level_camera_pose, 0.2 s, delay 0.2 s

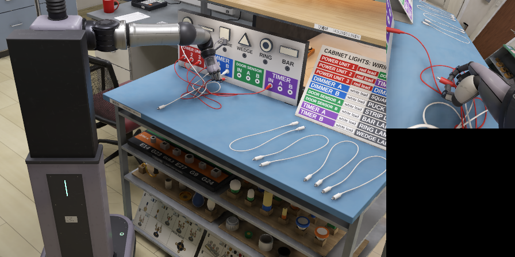R 126 877 1827, 33 94 10, 6 9 -99, 1, tips 14 28 90, 17 47 92, 5 38 53, -8 36 46. Base. Camera 1796, 1 52 85, 100 -1 0
R532719707533594510506509401001t500500500i500500500m500500500r500500500 B500500500

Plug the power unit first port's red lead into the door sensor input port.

R540721712539590518556492417001t504518489i502482487m500500501
